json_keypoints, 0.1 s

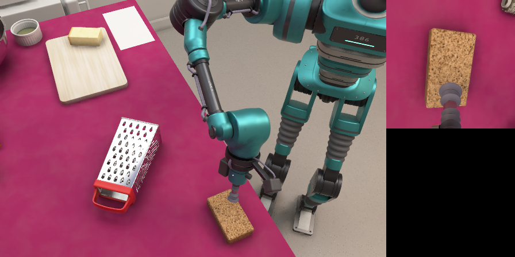R 542 -178 66, 37 2 -93, 86 -39 33, 40. Camera 923 -119 793, -58 -23 -79, -35 94 -1
{"arm": {"points": [498.0, -180.0, 178.0, 516.1, -166.0, 56.4, 567.6, -189.6, 76.2]}}

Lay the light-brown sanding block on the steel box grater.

{"arm": {"points": [520.6, -186.6, 166.9, 540.0, -178.7, 48.3, 558.0, -186.5, 52.4]}}
